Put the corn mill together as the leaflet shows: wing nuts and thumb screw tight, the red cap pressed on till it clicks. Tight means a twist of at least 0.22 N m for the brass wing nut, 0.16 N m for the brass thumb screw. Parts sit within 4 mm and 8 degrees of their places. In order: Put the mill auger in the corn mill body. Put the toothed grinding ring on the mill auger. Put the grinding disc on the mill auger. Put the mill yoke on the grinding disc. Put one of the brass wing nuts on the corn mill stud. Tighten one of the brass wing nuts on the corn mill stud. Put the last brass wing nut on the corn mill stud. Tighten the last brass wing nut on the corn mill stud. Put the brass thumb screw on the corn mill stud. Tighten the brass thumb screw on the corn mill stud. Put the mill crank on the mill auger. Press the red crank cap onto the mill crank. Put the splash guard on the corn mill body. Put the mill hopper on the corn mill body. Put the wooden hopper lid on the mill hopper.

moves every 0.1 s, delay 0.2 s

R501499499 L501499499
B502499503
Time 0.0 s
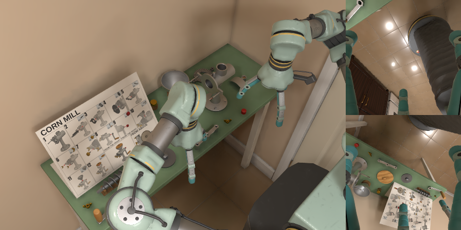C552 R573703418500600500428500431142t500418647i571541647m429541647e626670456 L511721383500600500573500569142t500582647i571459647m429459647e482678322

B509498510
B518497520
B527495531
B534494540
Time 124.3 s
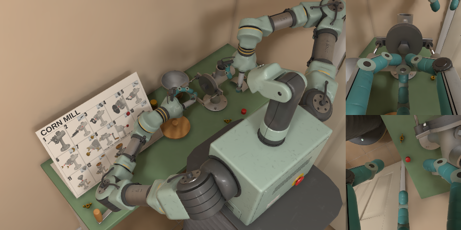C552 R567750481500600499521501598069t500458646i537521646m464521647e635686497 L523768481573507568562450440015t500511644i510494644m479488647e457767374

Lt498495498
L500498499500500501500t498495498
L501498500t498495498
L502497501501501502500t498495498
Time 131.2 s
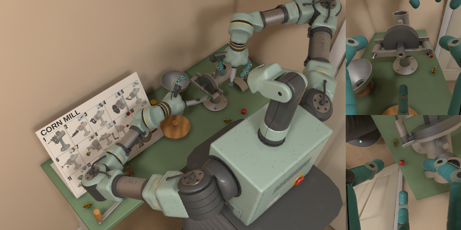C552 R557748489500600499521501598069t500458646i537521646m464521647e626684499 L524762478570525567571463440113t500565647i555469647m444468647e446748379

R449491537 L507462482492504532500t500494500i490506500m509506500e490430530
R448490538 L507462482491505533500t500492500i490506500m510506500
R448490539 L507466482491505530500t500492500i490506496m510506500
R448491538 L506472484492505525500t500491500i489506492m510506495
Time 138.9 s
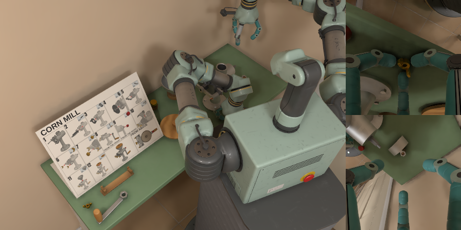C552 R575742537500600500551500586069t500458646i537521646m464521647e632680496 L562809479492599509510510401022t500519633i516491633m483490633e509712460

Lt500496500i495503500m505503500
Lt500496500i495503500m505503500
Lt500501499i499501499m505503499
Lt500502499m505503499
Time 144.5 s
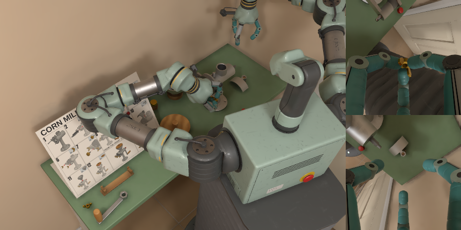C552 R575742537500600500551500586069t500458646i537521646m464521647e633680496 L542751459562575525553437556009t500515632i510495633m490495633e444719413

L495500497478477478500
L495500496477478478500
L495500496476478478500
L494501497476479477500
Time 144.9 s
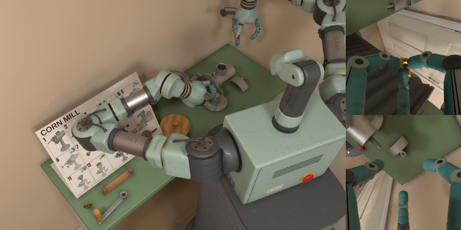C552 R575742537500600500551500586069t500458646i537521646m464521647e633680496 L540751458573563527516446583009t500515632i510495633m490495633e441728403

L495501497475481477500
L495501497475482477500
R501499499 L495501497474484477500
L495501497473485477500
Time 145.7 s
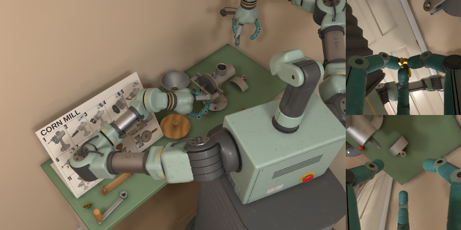C552 R575742537500600500551500586069t500458646i537521646m464521647e632680496 L536751456589535529464516592009t500515632i510495633m490495633e440741385

L496501499470492477500
L496502499470493477500
L497501499470495477500
L497502499469496477500
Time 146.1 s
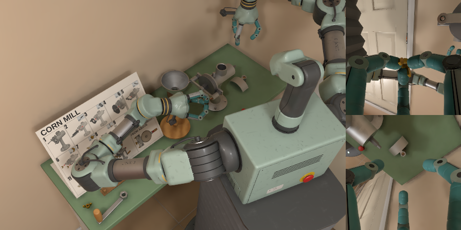C552 R575742537500600500551500586069t500458646i537521646m464521647e632680496 L534752456594520528465558574009t500515632i510495633m490495633e442747380

L497501500469497477500
L496502501468498478500
L493504505468496481500
L489507510467493484500
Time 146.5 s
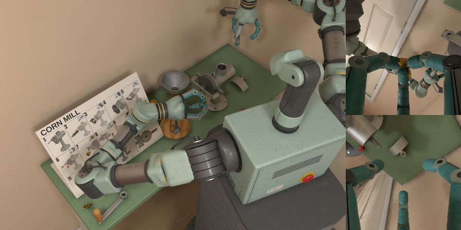C552 R575742537500600500551500586069t500458646i537521646m464521647e632680496 L533752456596504528484589543009t500515632i510495633m490495633e444752377

L487510517466490486500
L487511523465489487500
L488512528465488486500
L489512531466488486500i497504496m502503498
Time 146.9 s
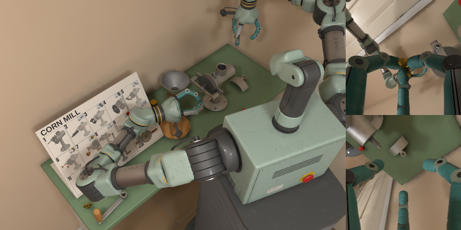C552 R575742537500600500551500586069t500458646i537521646m464521647e632680496 L529756462593500537499600502009t500515632i510495633m490495633e444752376

L490513531467488484500i496504496
L489512531468488483500m503504497
L489513531468488482500m502503498
L489513531468488481500i496505496m503503497
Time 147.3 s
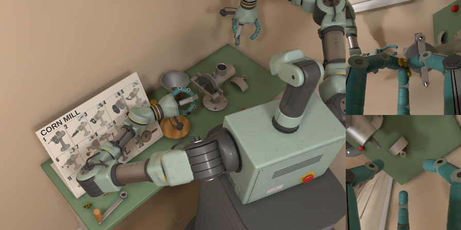C552 R575743537500600500551500586069t500458646i537521646m464521647e632680496 L524761474587501550521590462009t500515632i510494633m490495633e444752381

L490513531469488480500
L489513531470487479500
L490512529473488479500m503503498
L491510526476489480500
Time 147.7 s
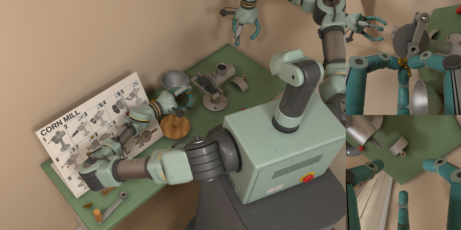C552 R575742537500600500551500586069t500458646i537521646m464521647e632680496 L520766486579503561547562437009t500515632i510495633m490495632e445752386

L493508520482491484500
L495504514487494489500
L497503509492496493500
L498501506494497495500
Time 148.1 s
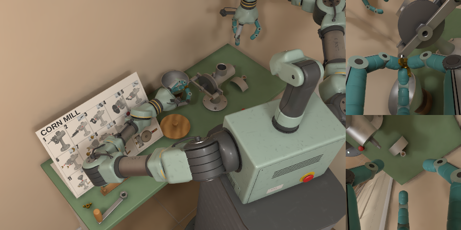C552 R575743537500600500551500586069t500458646i537521646m464521647e632680496 L517769494572503569565533431009t500515632i510495633m490495633e447753390

hold
hold
hold
hold
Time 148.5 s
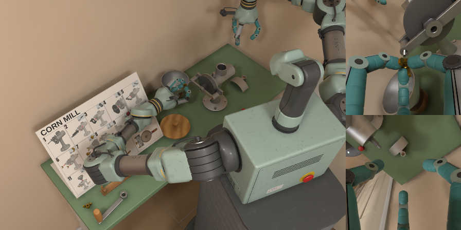C552 R575742537500600500551500586069t500458646i537521646m464521647e633680496 L516770496570504571568526431009t500515632i510495633m490495633e447753391

hold
hold
L502499499
hold
hold
L501498499
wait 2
L502498500
L503498502500499500500
L505498504
L505497504500499499500
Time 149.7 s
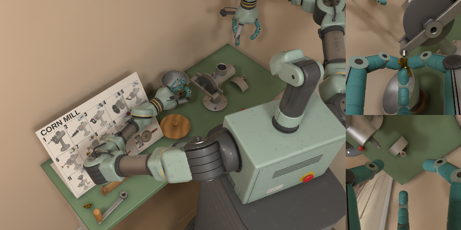C552 R575742537500600500551500586069t500458646i537521646m464521647e632680496 L516770496570504571568526431009t500515632i510495633m490495633e447753391

L506497504
L505498504500499500500
L506499504
L506498504
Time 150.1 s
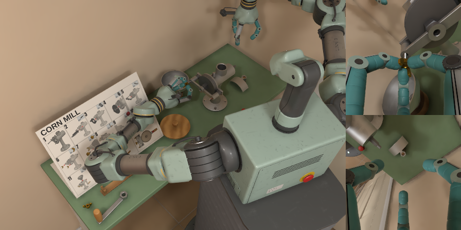C552 R575742537500600500551500586069t500458646i537521646m464521647e632680496 L518770498570503572569526432009t500515632i510495633m490495633e448754393

L506498504
L506498505
L506499505t500496497i497503498m501502499
L505499504
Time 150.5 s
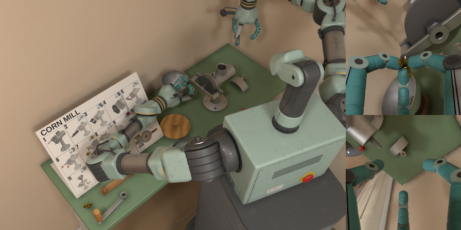C552 R575742537500600500551500586069t500458646i537521646m464521647e632680496 L520769499569503572569526432009t500516632i510495633m490495632e449754395

L500499499t500495497m502503499
Li497504498
hold
hold
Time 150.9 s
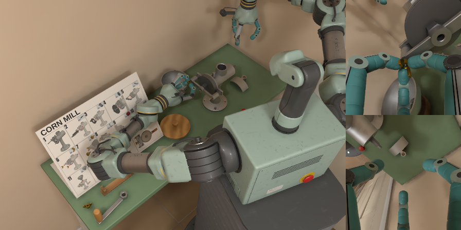C552 R574742537501600500551499586069t500458646i537521646m464521647e632680496 L520769500569503572569526433010t500516632i510495633m490495633e449754395

hold
hold
L501499500503500503500m502503498
L501498500511500511500
L501498500518501519500t500494497i496504497
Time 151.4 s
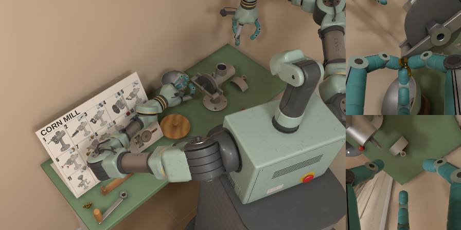C552 R575742537500600500551500586069t500458646i537521646m464521647e632680496 L520769500569503572569526433009t500516632i510495633m490495633e449754395

L501498500523501525500m503503498
L501498500524501526500
L502498500525501526500
L502499500524501526500i497505497m503502498
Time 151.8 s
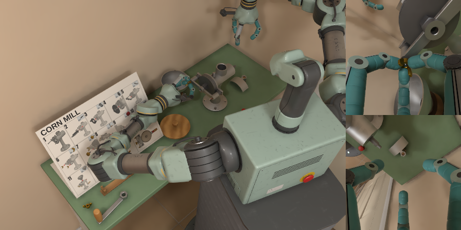C552 R575742537500600500551500586069t500458646i537521646m464521647e632680496 L520769500569503572559554441009t500516632i510495633m490496633e450756394

L502499500524501526500
L502499500524501526500
L502499500525501526500
L502499500525501526500
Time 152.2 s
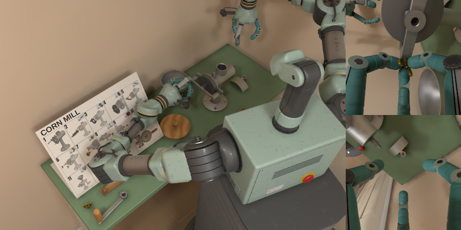C552 R575742537500600500551500586069t500458646i537521646m464521647e632680496 L521769500569503572537584461010t500516632i510494633m490496633e451758393

L502499500525501527500
L502499500521501523500
L502499501514501515500
L501499501
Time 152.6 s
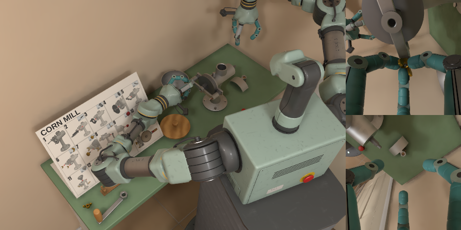C552 R575742537500600500551500586069t500458646i537521646m464521647e632681496 L521769499569503572507599489009t500516632i510494633m490495633e453760392

hold
hold
L501501502t500495497i496505497m503502498
L501503502499500501500t500498499i498502499m501501499
